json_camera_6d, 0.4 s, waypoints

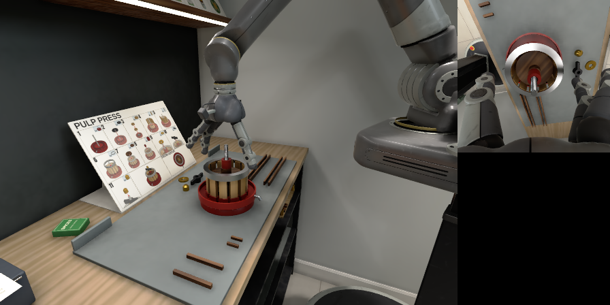R -7 6 735, 2 94 35, -77 -21 60, 152, tips 0 -92 177, 30 125 157, 0 90 178, -30 125 157. Base. Camera 429, -2 -94 -35
{"arm": {"position": [-0.007, 0.006, 0.735], "rotation": [-0.639, 0.280, -0.717, -0.769, -0.212, 0.603], "gripper": 0.152, "thumb": [0.000, -0.092, 0.177], "index": [0.030, 0.125, 0.157], "middle": [0.000, 0.090, 0.178], "ring": [-0.030, 0.125, 0.157]}, "base": [0.000, 0.000, 0.000]}

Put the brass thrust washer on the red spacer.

{"arm": {"position": [-0.029, -0.015, 0.737], "rotation": [-0.750, 0.244, -0.615, -0.662, -0.253, 0.706], "gripper": 0.128, "thumb": [0.000, -0.077, 0.176], "index": [0.030, 0.124, 0.157], "middle": [0.000, 0.071, 0.178], "ring": [-0.030, 0.124, 0.157]}, "base": [0.000, 0.000, 0.000]}
